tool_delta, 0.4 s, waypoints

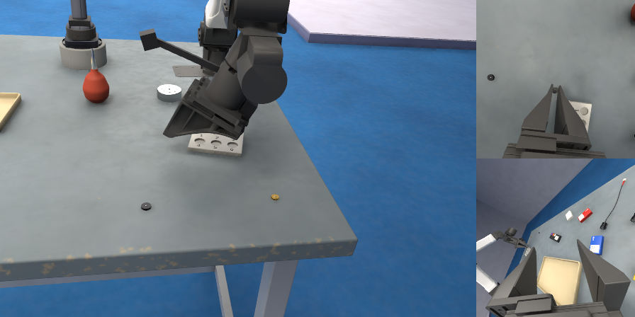R -610 230 526, 75 25 -61, -60 65 -47, 75. L -76 316 552, -43 90 -1, 12 6 99, 11. Camera 361, 5 55 84, 100 -10 0

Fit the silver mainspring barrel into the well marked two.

L462555477508498486497
